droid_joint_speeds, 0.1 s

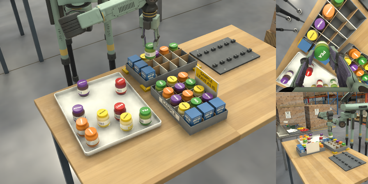R joints 8 112 -71 114 -62 97 -41, 457 331 183, 0 0 -100, 47 88 0, 46. Torso joints 604. Base. Camera 1828 131 1009, -77 7 -63, 13 99 -4

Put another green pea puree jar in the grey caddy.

[-0.07, -0.09, -0.22, 0.14, -0.18, -0.15, 0.08, 0.68, 0.000, 0.000, 0.000, 0.00]
